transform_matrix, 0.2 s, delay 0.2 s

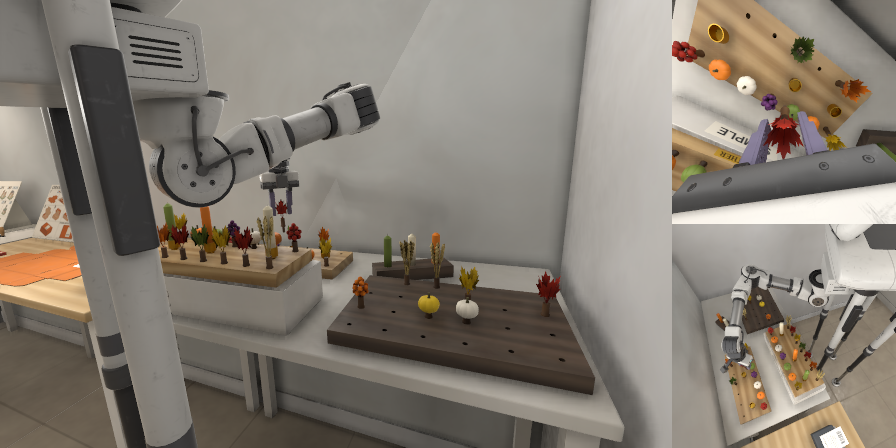R 618 345 188, -1 0 -100, 93 -36 -1, 38. Base. Camera 49 -531 382, 65 72 -23, 73 -68 -5
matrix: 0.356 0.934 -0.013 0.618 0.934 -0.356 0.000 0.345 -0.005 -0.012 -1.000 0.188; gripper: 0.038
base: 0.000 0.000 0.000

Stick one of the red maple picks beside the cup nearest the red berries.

matrix: 0.356 0.934 -0.004 0.636 0.934 -0.356 0.000 0.450 -0.002 -0.004 -1.000 0.190; gripper: 0.033
